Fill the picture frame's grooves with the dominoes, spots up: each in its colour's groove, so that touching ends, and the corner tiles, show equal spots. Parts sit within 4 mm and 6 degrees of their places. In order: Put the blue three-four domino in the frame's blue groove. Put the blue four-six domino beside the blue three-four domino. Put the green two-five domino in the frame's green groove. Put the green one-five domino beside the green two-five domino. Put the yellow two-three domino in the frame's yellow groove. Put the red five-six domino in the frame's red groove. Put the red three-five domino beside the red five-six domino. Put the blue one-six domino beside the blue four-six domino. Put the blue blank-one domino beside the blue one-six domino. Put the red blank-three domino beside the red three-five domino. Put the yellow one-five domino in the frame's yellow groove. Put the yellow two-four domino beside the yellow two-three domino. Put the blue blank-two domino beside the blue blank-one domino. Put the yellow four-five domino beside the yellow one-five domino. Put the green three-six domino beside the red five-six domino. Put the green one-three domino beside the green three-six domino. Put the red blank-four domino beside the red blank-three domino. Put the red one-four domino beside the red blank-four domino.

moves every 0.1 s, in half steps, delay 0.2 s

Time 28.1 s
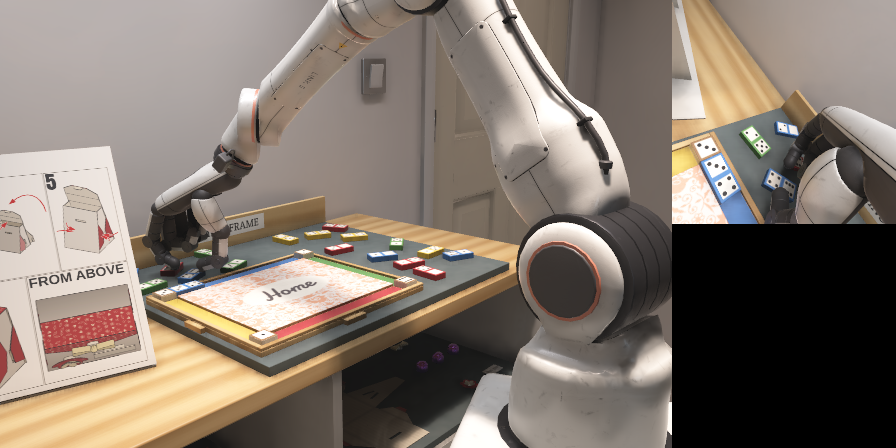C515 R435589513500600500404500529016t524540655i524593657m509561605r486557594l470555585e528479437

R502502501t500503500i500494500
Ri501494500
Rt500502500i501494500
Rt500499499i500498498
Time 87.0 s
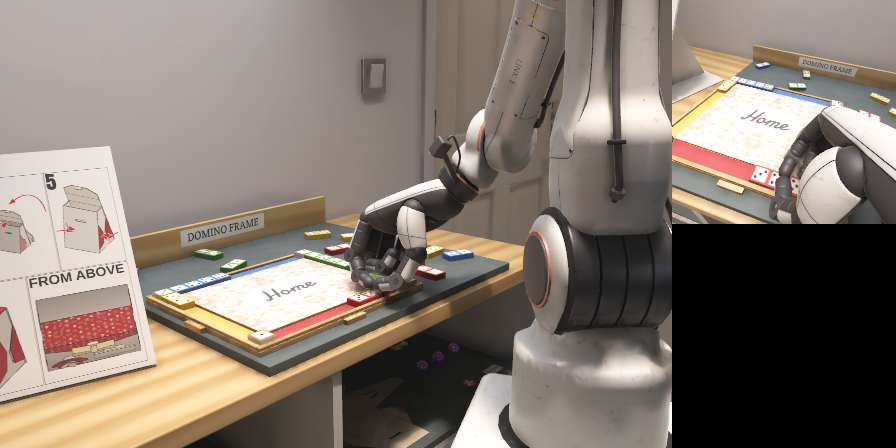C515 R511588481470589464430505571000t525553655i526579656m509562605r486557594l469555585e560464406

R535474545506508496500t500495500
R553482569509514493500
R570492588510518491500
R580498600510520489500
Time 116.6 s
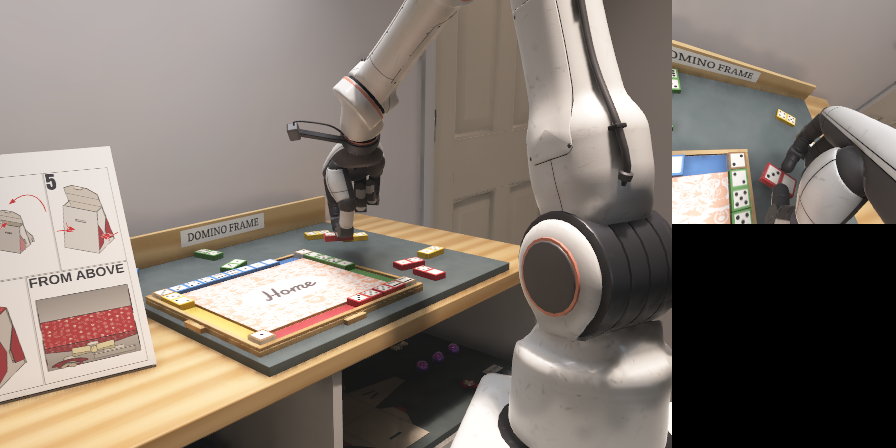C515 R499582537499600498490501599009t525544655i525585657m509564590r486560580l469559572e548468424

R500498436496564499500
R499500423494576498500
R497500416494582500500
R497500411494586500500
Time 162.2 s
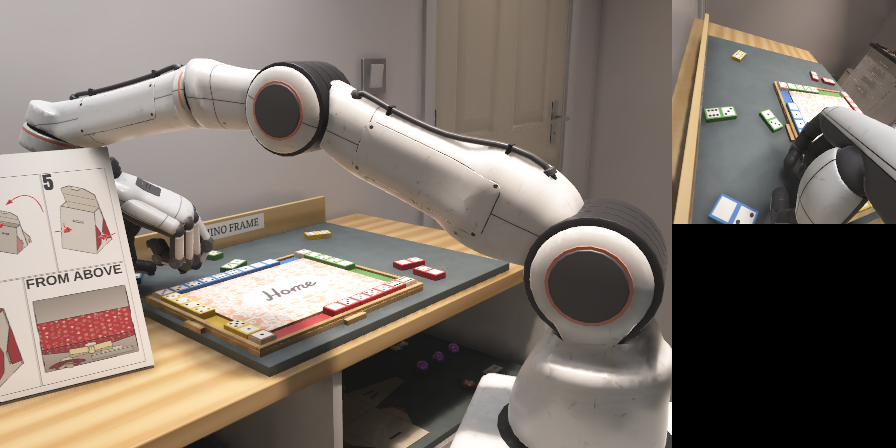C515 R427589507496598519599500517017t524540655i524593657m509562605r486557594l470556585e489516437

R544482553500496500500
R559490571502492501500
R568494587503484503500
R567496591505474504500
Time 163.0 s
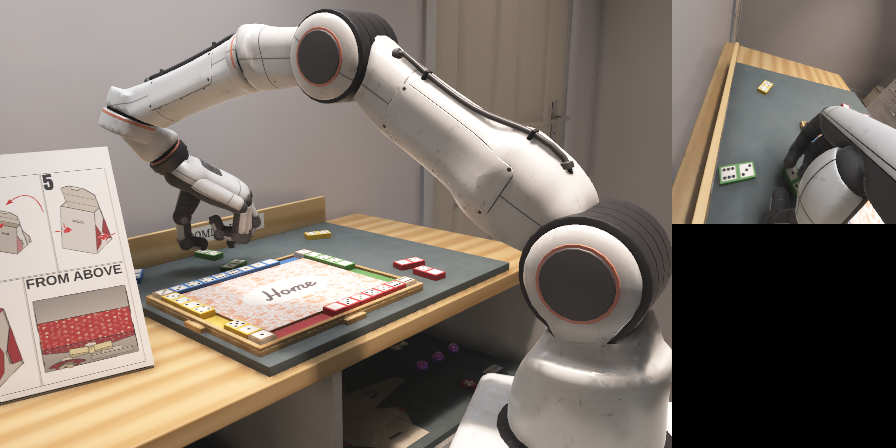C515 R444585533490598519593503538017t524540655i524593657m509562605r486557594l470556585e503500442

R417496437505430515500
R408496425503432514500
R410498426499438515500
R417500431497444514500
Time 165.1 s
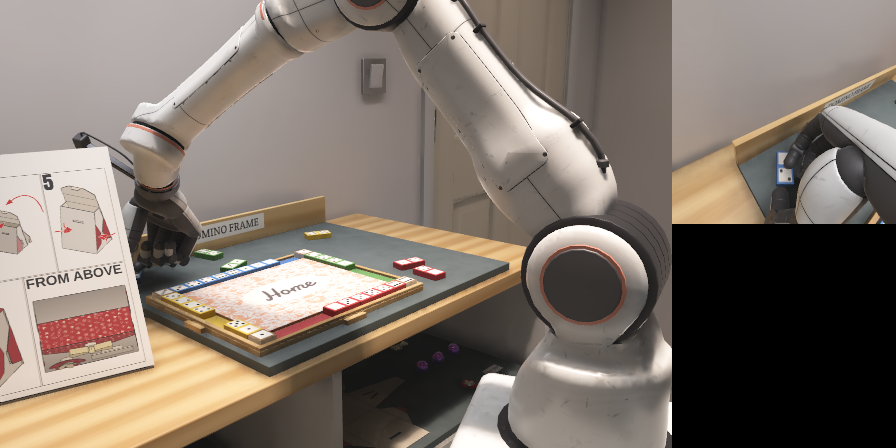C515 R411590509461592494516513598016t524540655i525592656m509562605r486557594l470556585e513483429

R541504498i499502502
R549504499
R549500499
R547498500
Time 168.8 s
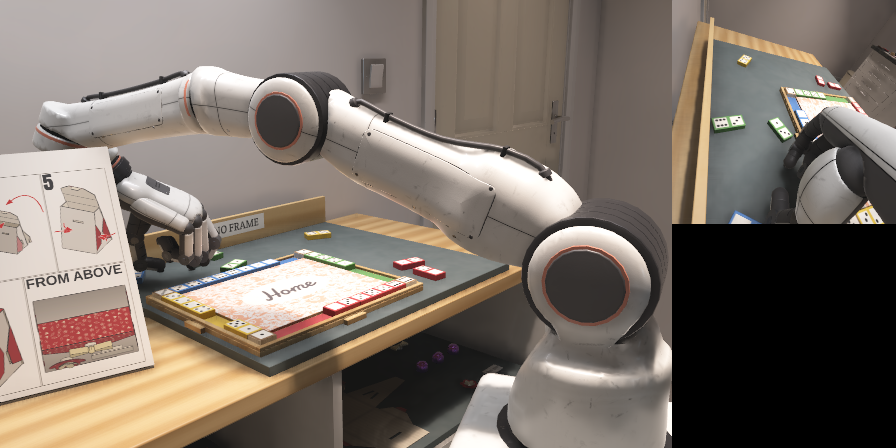C515 R429589514497598519599500517017t524540655i524593657m509562605r486557594l470556585e489519440

R516452470480500497500t500503499i500497499m500500498r500500498l500500498
R518452468480500497500t500499500i500499500m500500501r501500500l500499500
R514466473484500496500t500501499i500497499m500500499r500500499l500500499
R510484480488500498500t500500501i500501501m500500502r500500501l500500501
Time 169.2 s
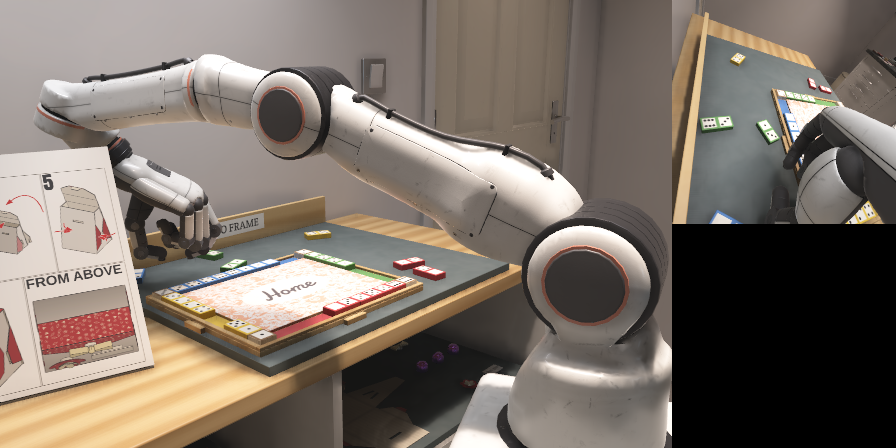C515 R431582509498600509599500517013t524542654i525591656m508562605r485557593l470556584e490517440

R506498489r500500501
Rl501500501
hold
hold
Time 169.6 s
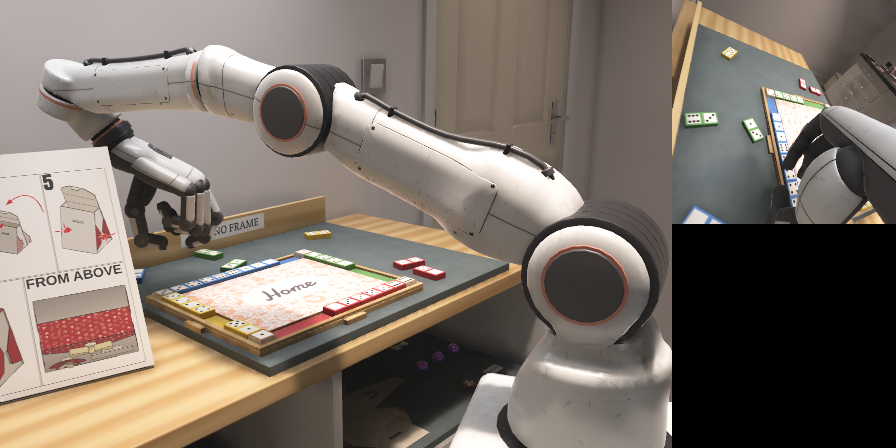C515 R433577504499600500599501517012t524543655i525591657m509561605r486557593l469556584e490516441

hold
hold
R505498498
hold
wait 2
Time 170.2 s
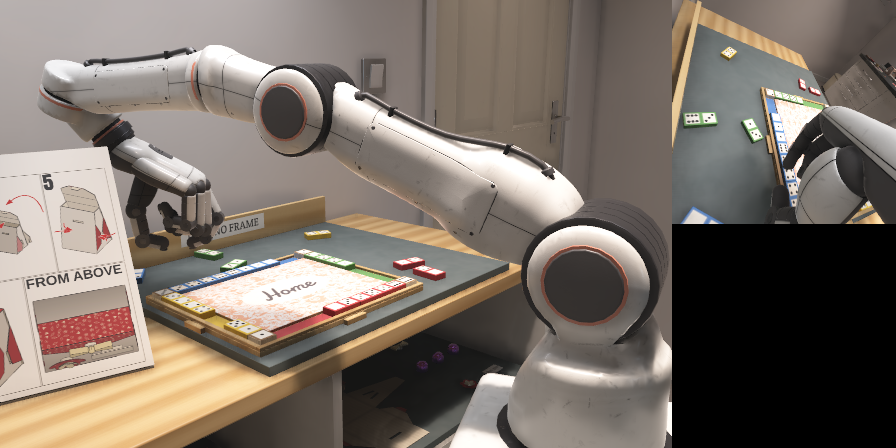C515 R433578504500600500599500517012t524543655i525591657m509561606r486557594l470556584e490516441

R506498502500498500500t500497500i499502500
R511498506500494500500
R521498512504488501500
R529498519506482502500
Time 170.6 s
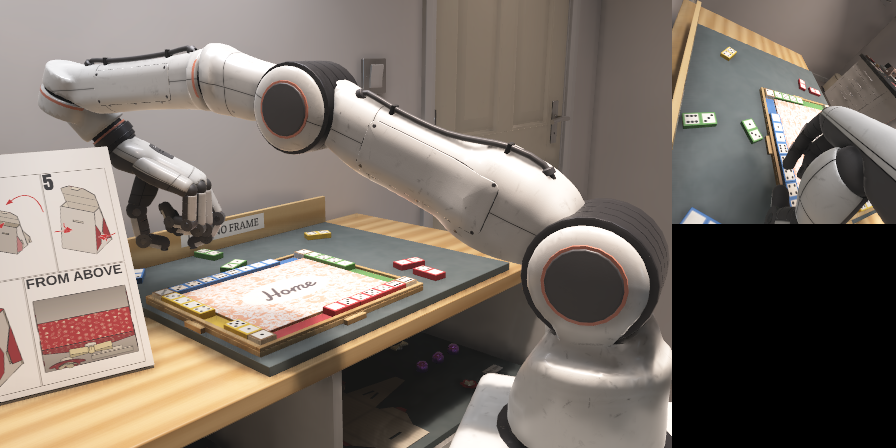C515 R433578505500600500598500518013t524542655i525591657m509561606r486557594l470556584e491515440

R537498527507476505500
R543500533510470508500
R544500538511462510500
R540498536510458512500
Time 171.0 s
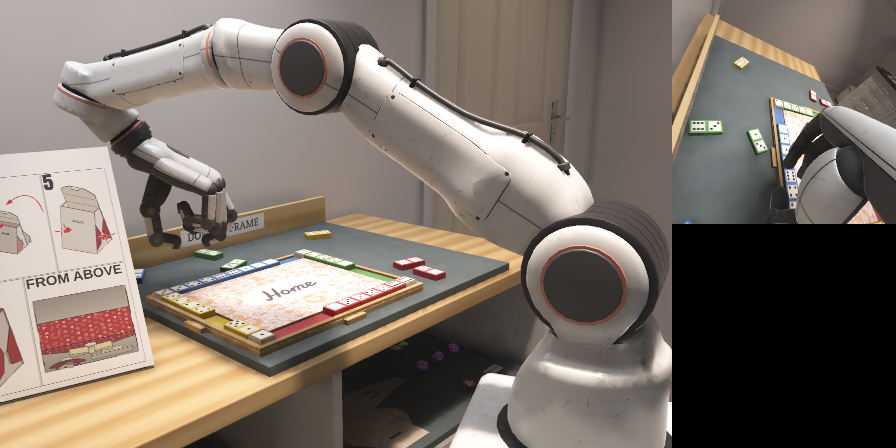C515 R439578509498600503595501531016t524540655i524593657m509561606r486557594l470556584e498502438

R523500530512452515500
R502502524513444518500
R467502507512438519500
R428502488509434522500
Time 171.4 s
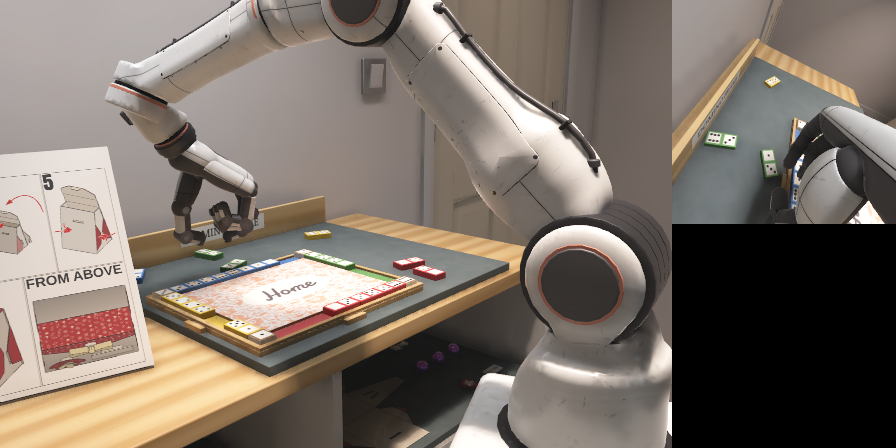C515 R446579517487599507580506560016t524540655i524593657m509561606r486557594l470556584e512485432

R397506473507436522500
R387510465503444520500
R398518464502456518500
R423524471501470513500
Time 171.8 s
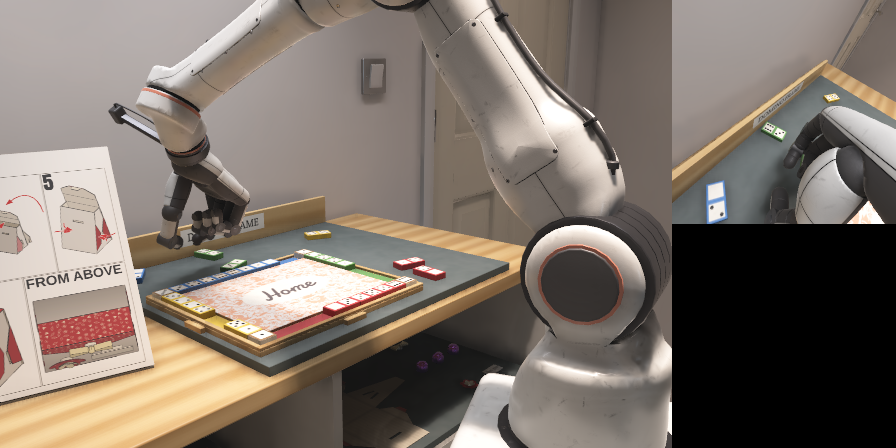C515 R431580516470595502542511590016t524540655i524593657m509561606r486557594l470556584e519479427

R453526483501482509500
R477522492500490506500
R494514498
hold
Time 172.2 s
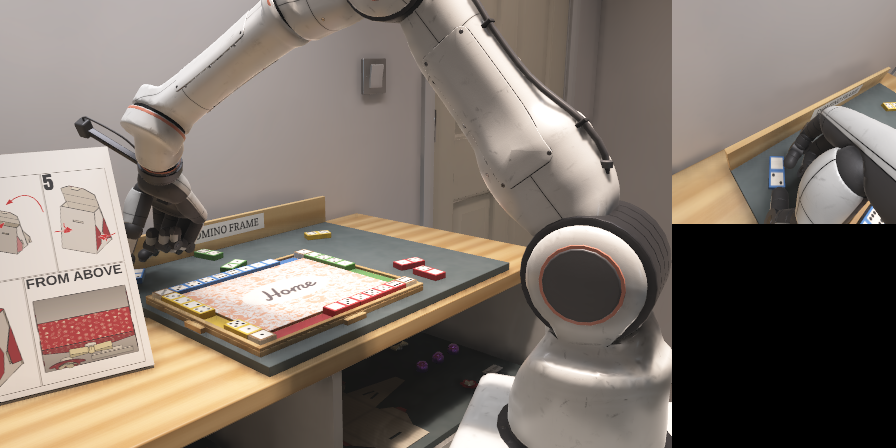C515 R413586509462592494518514597016t524540655i524593657m509561606r486557594l470556584e515481428

hold
R501498498
hold
R500502500
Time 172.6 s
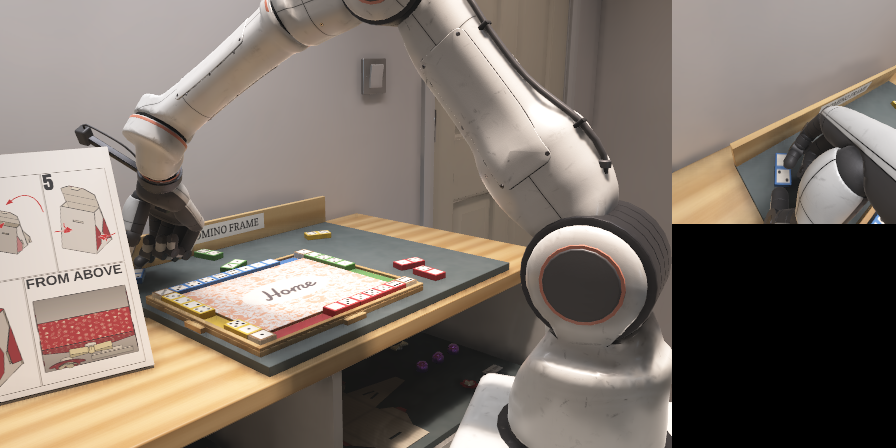C515 R412588509461592493516514598016t524540655i524593657m509561606r486557594l470556584e515482429

R500508500
R500512500501500498500
R500510500
R502506501
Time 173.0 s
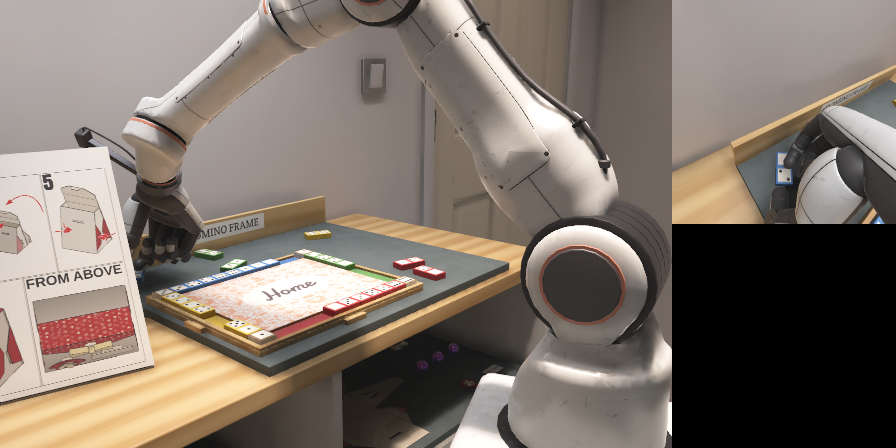C515 R411589509461592493516514598016t524540655i524593657m509561606r486557594l470556584e514482429

R503506499i500501500
R505506498
R511506498
R524504498i499502501
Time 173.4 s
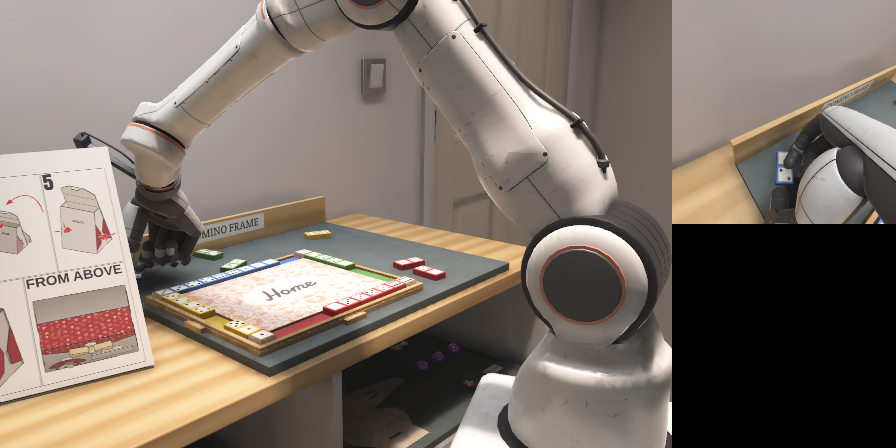C515 R411590509462592494516513598016t524540655i525592656m509561606r486557594l470556584e514483429

R537504499
R547504500i499502501
R549500499
R549498499
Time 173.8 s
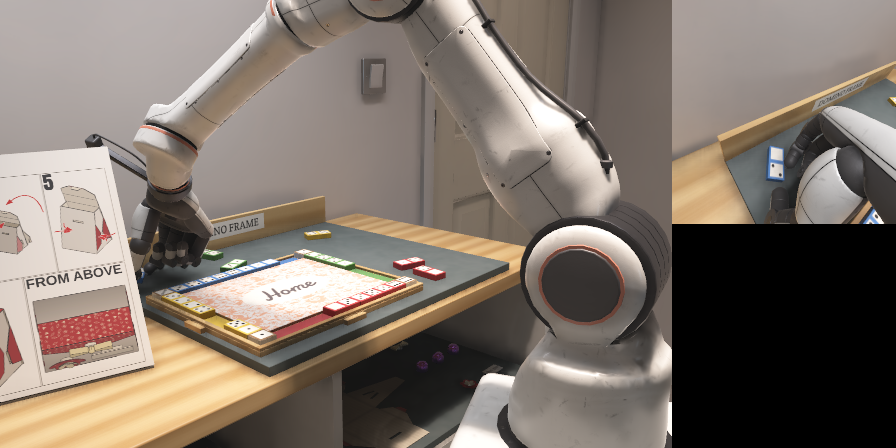C515 R417591509462592494516514598017t524540655i524594656m509561606r486557594l470556584e516481428

R548498498i500499500
R539500499
R526498499
R515496499
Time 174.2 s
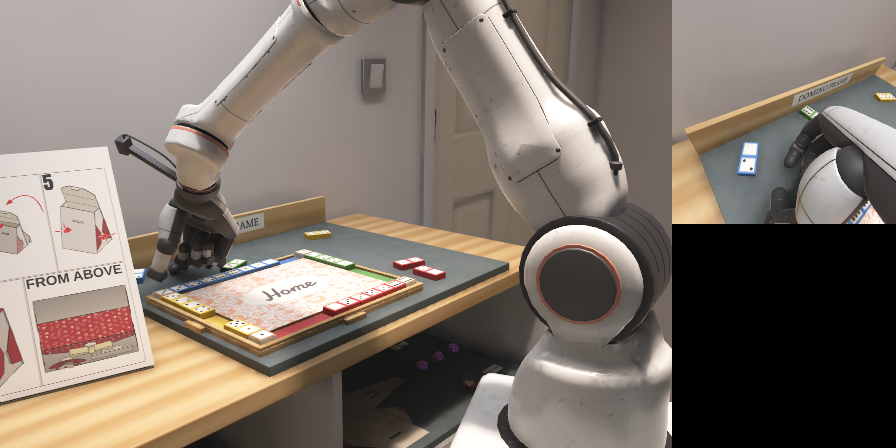C515 R427591509461592493516514598017t524540655i524594657m509561606r486557594l470556584e522477427

R507490498
R503486499
R502484501
R508482507500506500500
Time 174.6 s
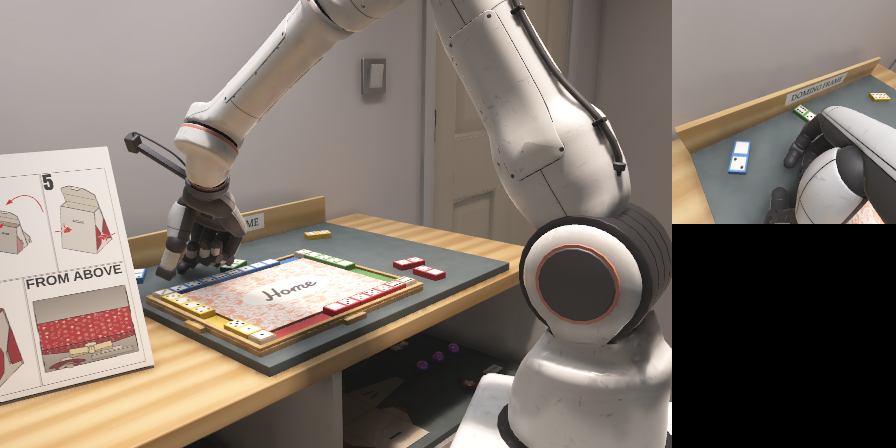C515 R430590509462592493516514598017t524540655i524594657m509561606r486557594l470556584e525476426

R521476518501516498500
R539478534501530496500
R555486552503544492500
R568494570502556488500
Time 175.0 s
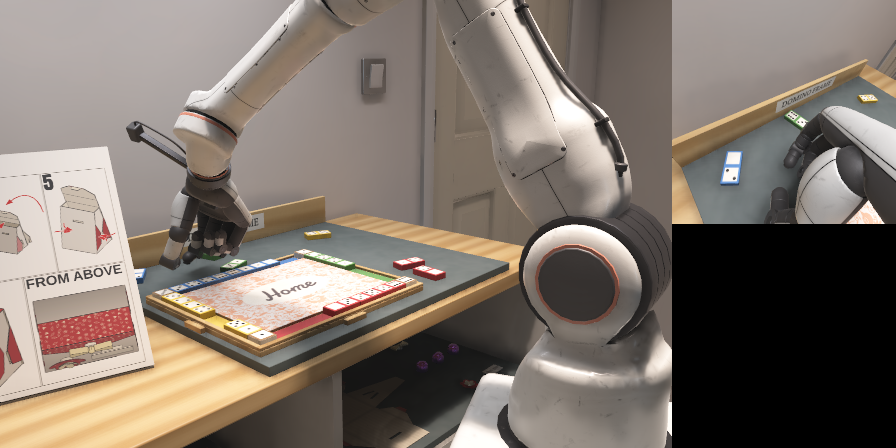C515 R433586512462592497525513596017t524540655i524594657m509561606r486557594l470556584e526475425

R575496579501566485500
R575498579499574485500
R562500570497574484500
R536500546497570484500
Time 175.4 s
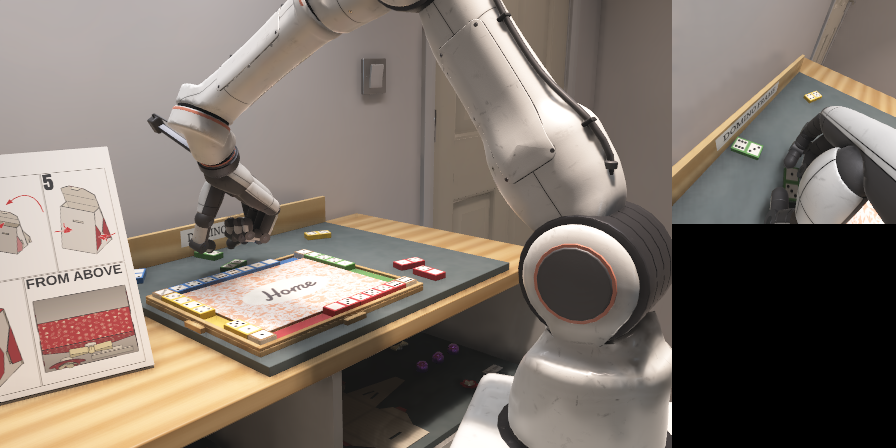C515 R448585529472595513565509576016t524540655i524594657m509561606r486557594l470556584e522478430

R502502511497562486500
R465502474495552490500
R434502441495540492500
R416502422496528494500
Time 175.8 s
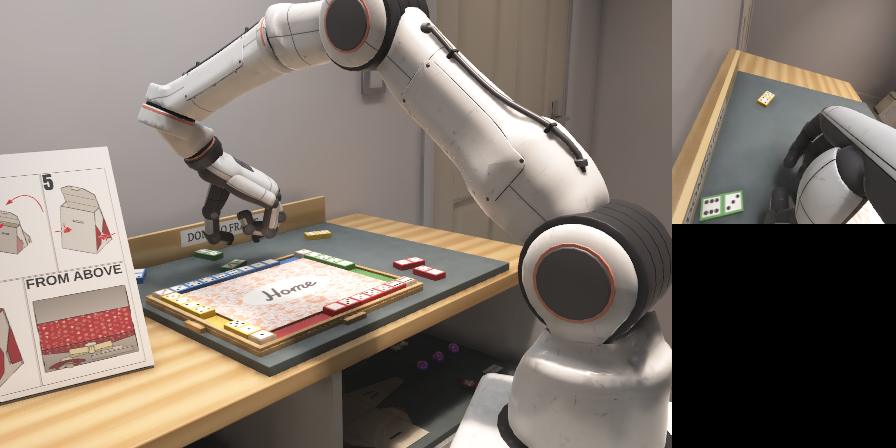C515 R454584536490598520594503535016t524540655i524594657m509561606r486557594l470556584e510493442

R413504419499516497500
R426510428499508497500
R444518443498504499500
R464522465
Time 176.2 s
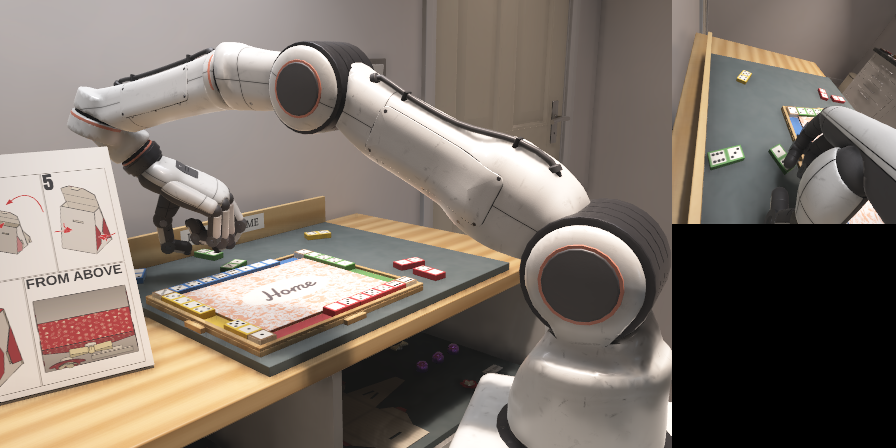C515 R437585521497598519599500517016t524540655i524594657m509561606r486557594l470556584e495510442

R485518484
R496512494
R501504498
hold
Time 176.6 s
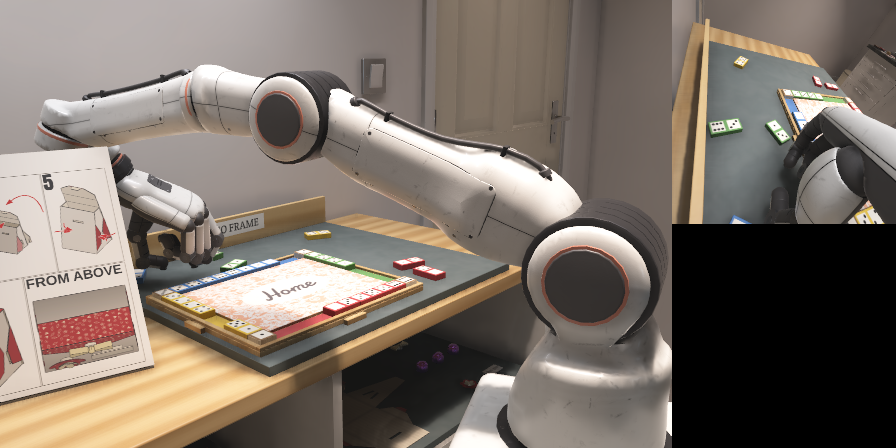C515 R430589514498598519599499515016t524540655i524594657m509561606r486557594l470556584e489518440

hold
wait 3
R500498500
hold
hold
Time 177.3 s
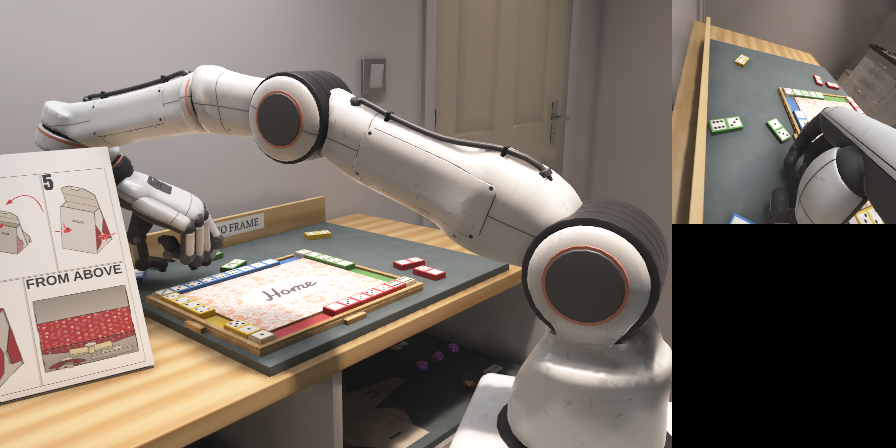C515 R430589514497598518599500516016t524540655i524594657m509561606r486557594l470556584e489518440

R503496497t500502500i500497500
R504492495498500499500t500501499i500498499m500500499
R507476486492500499500t500504498i501496498m500500497r500501497l500500498
R513462475484500498500t500499500i500499500m500501500r499500500l500500501
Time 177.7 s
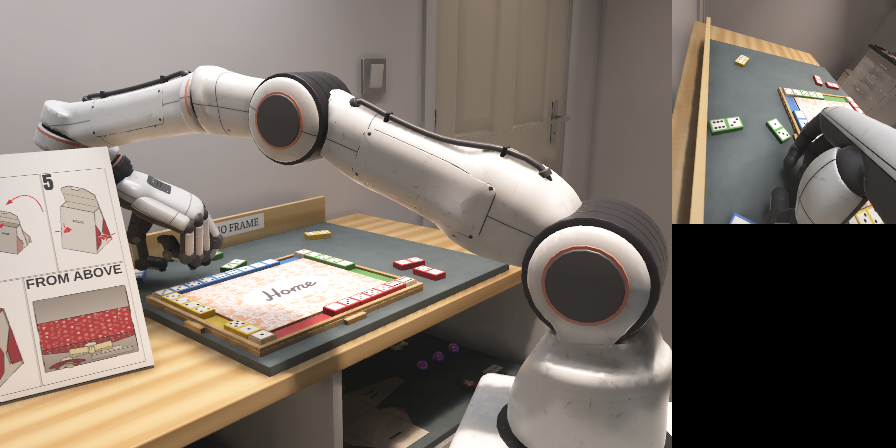C515 R430589514497598518599500516015t524540655i524592657m509561606r486557594l470556584e489519440

R516450470482500497500t500501500i500498500m500501500r500500499l500500499
R516452468480500497500t500503499i500496499m500500497r500500497l500501497
R512468473482500496500t500501500i500499500m500500501r500500501l501500500
R509484482488500498500i500501501l500500502
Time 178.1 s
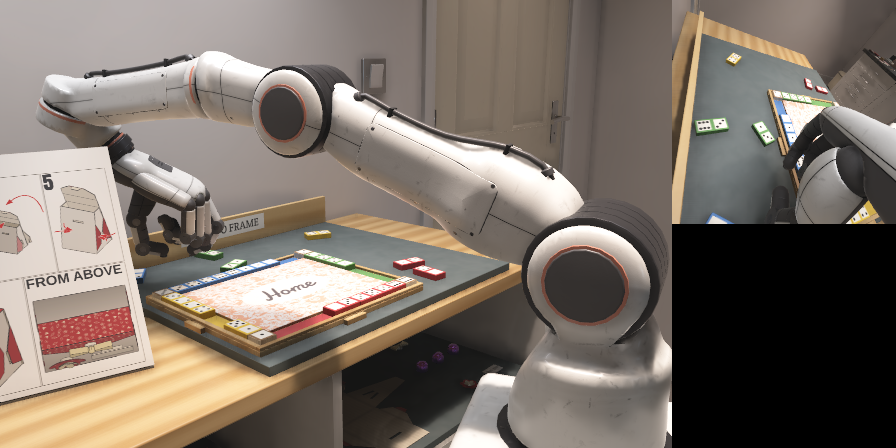C515 R432581508499600507599500516013t524542654i525591656m509562604r486557593l470556584e490517440

R506498489l500500502
R506498496498500499500i500501500l500500501
hold
hold
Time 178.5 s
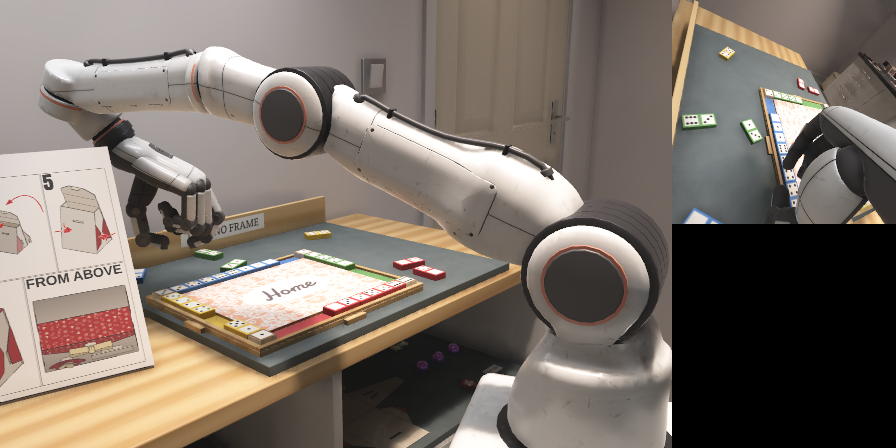C515 R433577505500600500599500516012t524543654i525591657m509562605r486557594l469556584e490517441

hold
hold
R505500498
hold
hold
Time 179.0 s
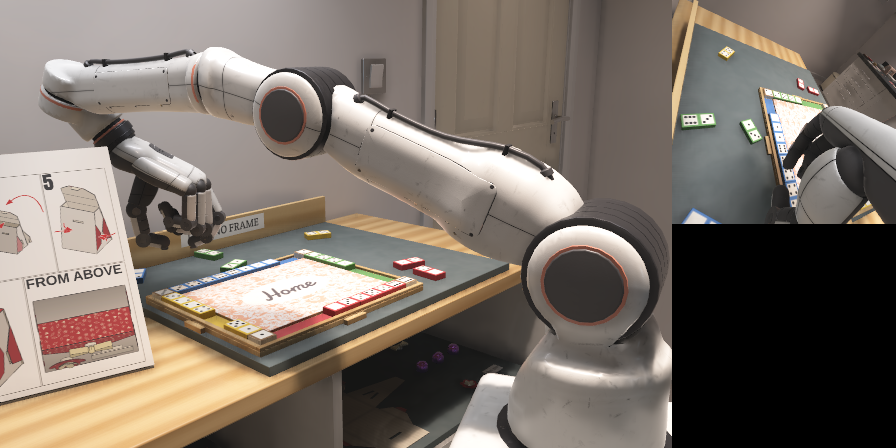C515 R433577504500600500599500516013t524542654i525591656m509562605r486557594l470556585e490517441

R503498499
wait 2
R506498502500498500500t500497500i499502500
R511498506502494501500
R519498511502488501500
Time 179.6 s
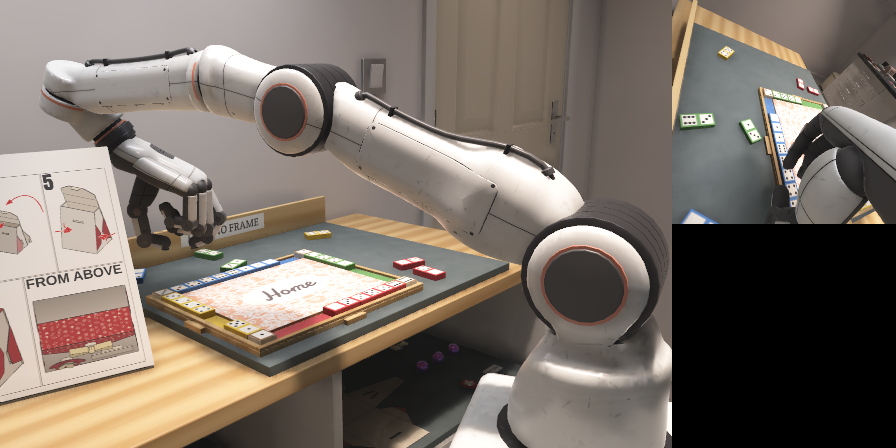C515 R434578504500600500599500516013t524542654i525591656m509562605r486557594l470556585e490516441

R529498519503482503500i500501500
R538500529506472507500
R543500535508466507500
R543502535507460509500
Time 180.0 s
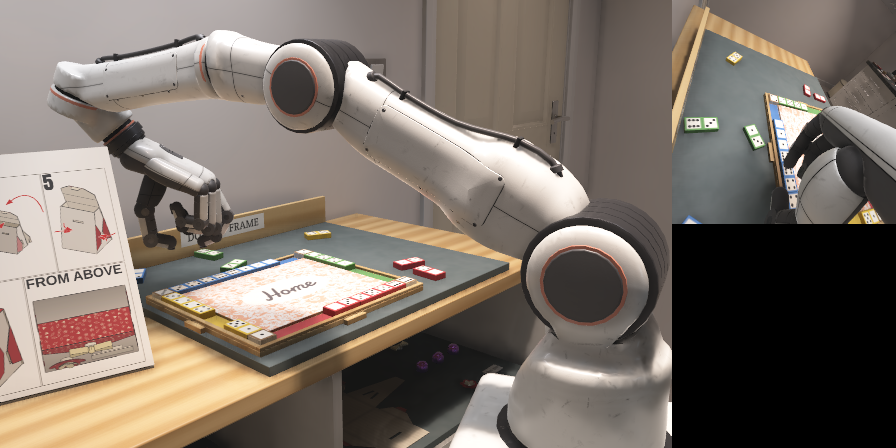C515 R437578507499600501597500524016t524540654i524593657m509562605r486557594l470556585e495508439

R540506536507454509500
R526508533508446512500
R504510525508440514500
R471512509507436515500
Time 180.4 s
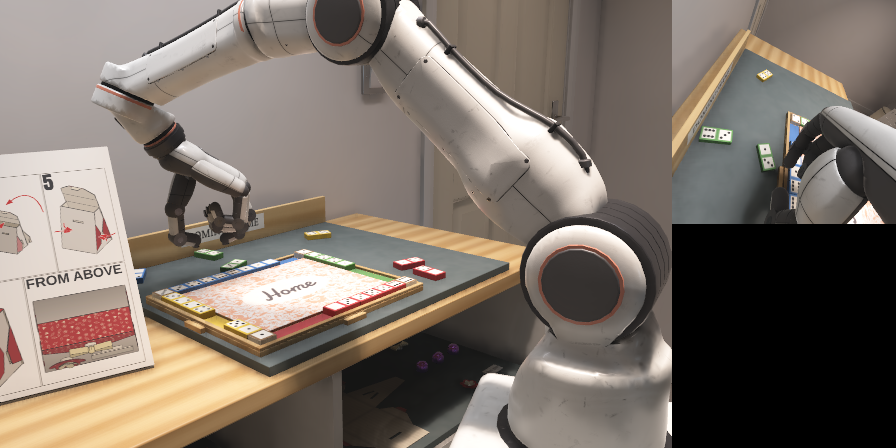C515 R446579516492600504585504552017t524539654i524594657m509562605r486557594l470556585e508490434

R429514489505430517500
R399512473502432518500
R387508465502438518500
R399506467501452513500
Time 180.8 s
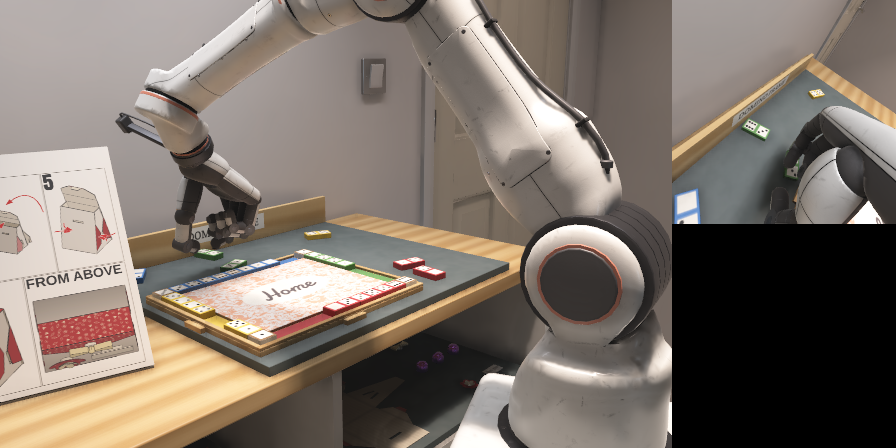C515 R438583518480598500549510586017t524539654i524594657m509562605r486557594l470556585e517481430

R421508473500466511500
R447510481499478508500
R474512490500488506500
R491506497
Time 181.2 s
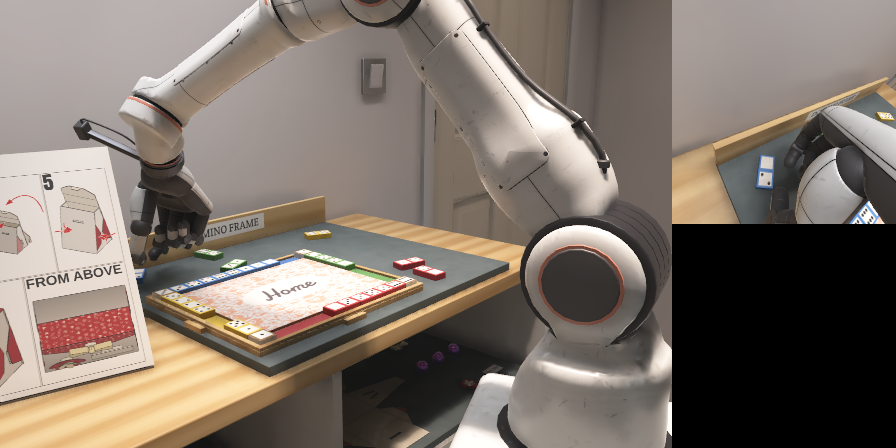C515 R416586510473596490513513598017t524539654i524594657m509562605r486557594l470556585e514483430

hold
hold
R502500501
hold
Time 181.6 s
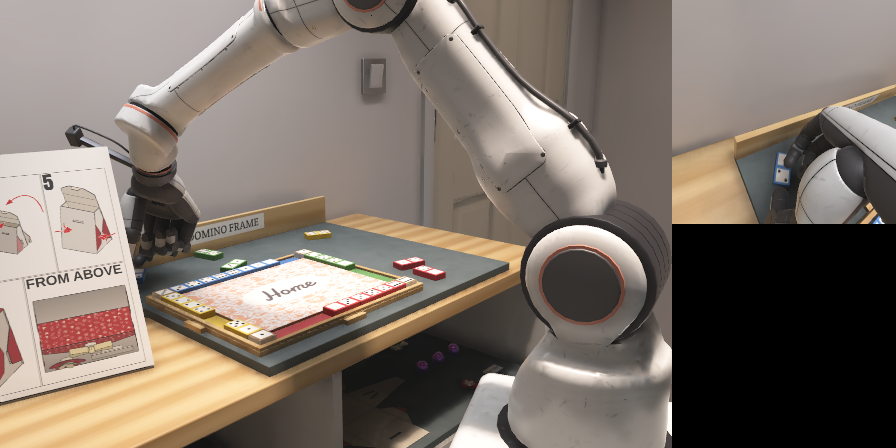C515 R412588509472595489508514599017t524539654i524594657m509562605r486557594l470556585e513484430

R502502501
R502506501501500498500
R502512501
R501512498
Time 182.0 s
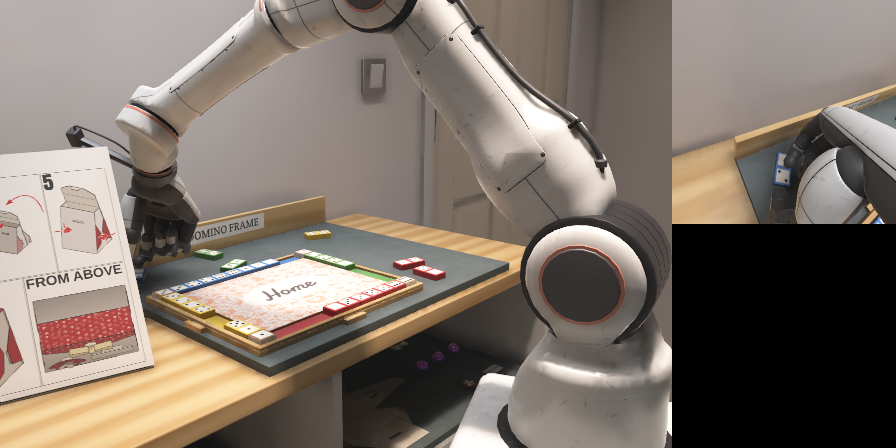C515 R412588509471595489508514599017t524539654i524594657m509562605r486557594l470556585e513484430

R501508498
R503504499
R505504498
R511504498498500499500
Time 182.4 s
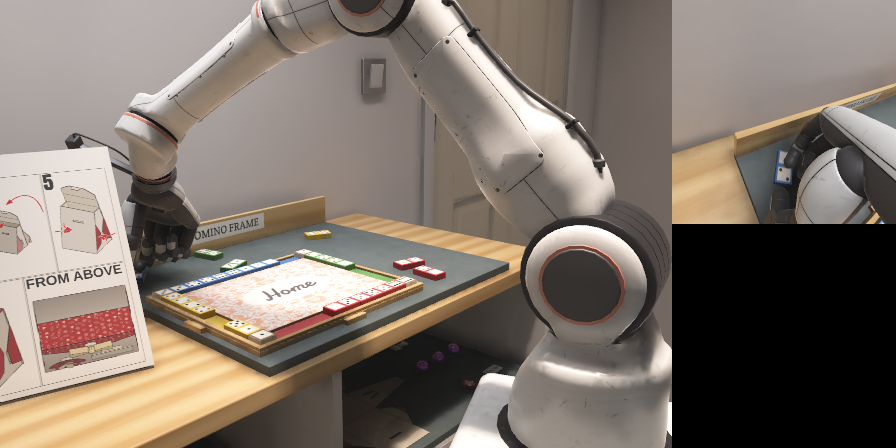C515 R412590509472595489508513599017t524539654i524593656m509562605r486557594l470556585e512485431

R522504498
R535504498
R545504500
R549504499i499502502
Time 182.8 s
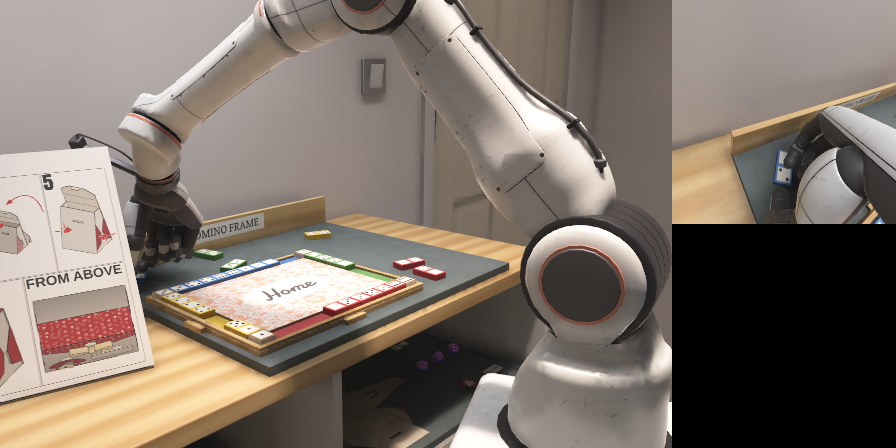C515 R414591509473596489508514599016t524539654i525592656m509562605r486557594l470556585e513484430

R550502497
R550504497
R543504499
R532504499i499502501
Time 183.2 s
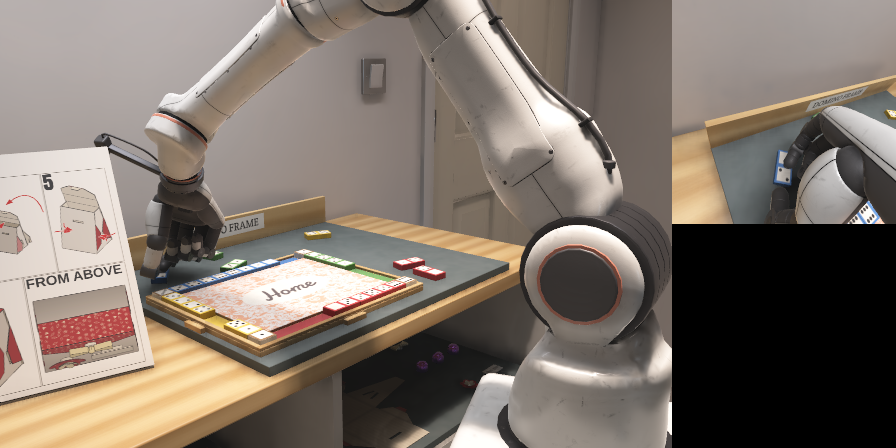C515 R424591509472595489508513599016t524539654i525592656m509562605r486557594l470556585e519479429

R518502498
R510498497i499503501
R505492498
R504488500499500502500i499502501
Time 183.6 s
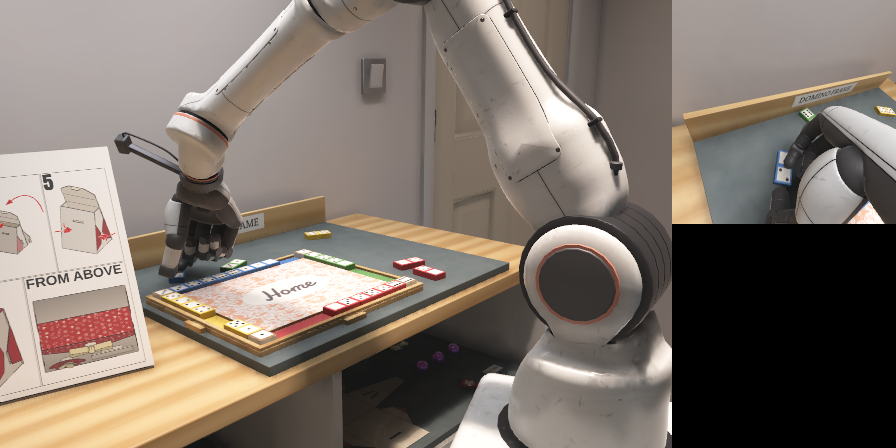C515 R430590509472595489507514599017t524539654i524593656m509562605r486557594l470556585e523477427

R508482507501506503500
R519476518502516501500i500498499
R535476532501530496500
R553484552502548494500
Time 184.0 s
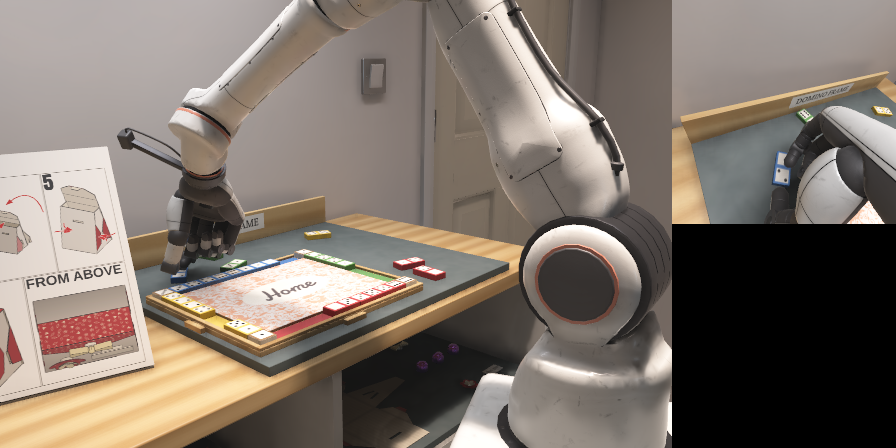C515 R431588510471595490509514599018t524539654i524595657m509562605r486557594l470556585e524476427

R567494567505560493500
R579498580505572491500
R577500580503578491500
R562500568502578488500
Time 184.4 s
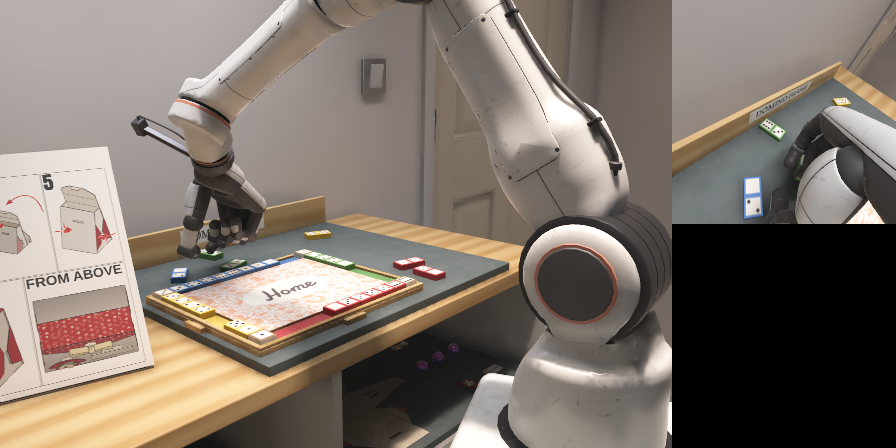C515 R442585521472596501541511590017t524539654i524594656m509562605r486557594l470556585e523477429

R538500546500576487500
R503500514500568489500
R470502478500558489500
R435502444499546491500
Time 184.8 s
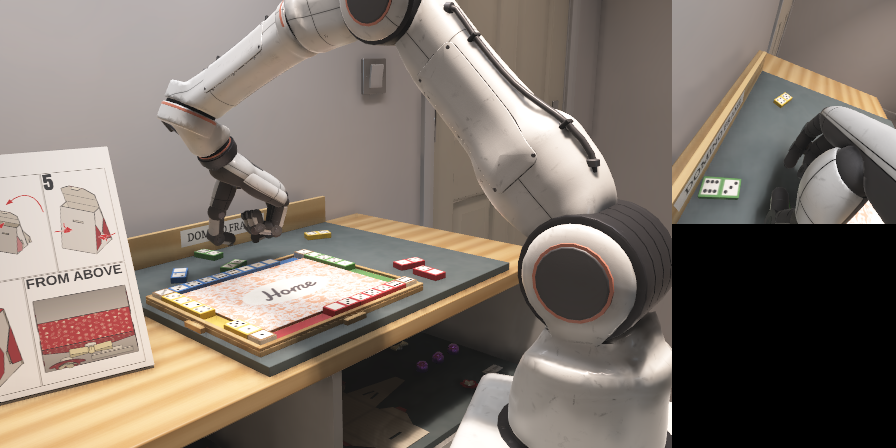C515 R455584537484598515585506553017t524539654i524594656m509562605r486557594l470556585e514489440

R416504422500532496500
R415504417499518497500
R423508425499510497500
R442516444
